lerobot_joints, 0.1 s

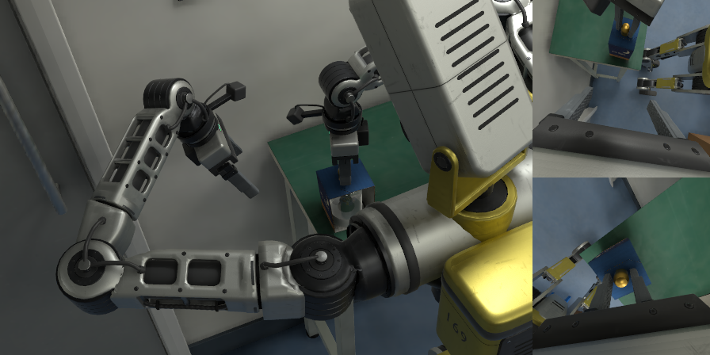R joints 112 8 -109 100 -70 71 18, 371 28 123, 0 0 -100, 92 -39 0, 32. L joints 100 70 -81 113 -61 89 -48, 371 223 224, -4 -42 -91, -100 9 0, 96. Torso joints 355. Base. Camera -425 404 1024, 68 -19 -71, -38 -92 -12
{"right_j1.pos": 112.4, "right_j2.pos": 7.8, "right_j3.pos": -109.4, "right_j4.pos": 99.7, "right_j5.pos": -69.7, "right_j6.pos": 71.5, "right_j7.pos": 18.0, "right_grip.pos": 29, "left_j1.pos": 100.2, "left_j2.pos": 69.5, "left_j3.pos": -81.3, "left_j4.pos": 113.3, "left_j5.pos": -60.6, "left_j6.pos": 88.6, "left_j7.pos": -47.6, "left_grip.pos": 88, "t1.pos": 355.4, "forward.pos": 0.0, "left.pos": 0.0, "turn_left.pos": 0.0}

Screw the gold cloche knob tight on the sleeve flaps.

{"right_j1.pos": 113.8, "right_j2.pos": 8.4, "right_j3.pos": -107.9, "right_j4.pos": 99.6, "right_j5.pos": -68.2, "right_j6.pos": 73.2, "right_j7.pos": 17.5, "right_grip.pos": 34, "left_j1.pos": 100.2, "left_j2.pos": 69.5, "left_j3.pos": -81.3, "left_j4.pos": 113.4, "left_j5.pos": -60.6, "left_j6.pos": 88.5, "left_j7.pos": -47.6, "left_grip.pos": 88, "t1.pos": 355.5, "forward.pos": -0.1, "left.pos": 0.0, "turn_left.pos": 0.0}
